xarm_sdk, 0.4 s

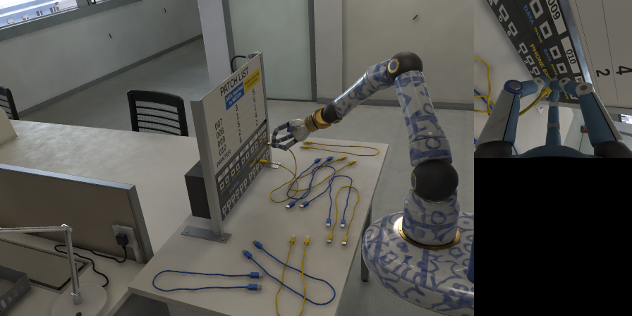R 622 -305 195, 87 12 -47, 36 -81 46, 4, tips 0 -14 145, 2 1 140, -12 8 146. Base. Camera 64 1072 938, 41 -78 -47, -91 -41 -12
arm.set_servo_cartesian([621.8, -305.5, 195.1, 136.0, -48.8, 60.2])
arm.set_gripper_position(26)
arm.move_thumb(0.0, -13.7, 144.9)
arm.move_index(2.1, 1.4, 140.5)
arm.move_middle(-11.6, 8.3, 145.6)
base.move(0.0, 0.0, 0.0)

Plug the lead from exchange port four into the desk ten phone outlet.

arm.set_servo_cartesian([650.8, -305.6, 185.0, 135.1, -49.0, 60.9])
arm.set_gripper_position(0)
arm.move_thumb(-1.0, 4.3, 133.9)
arm.move_index(1.5, 0.7, 139.9)
arm.move_middle(6.5, -14.6, 126.6)
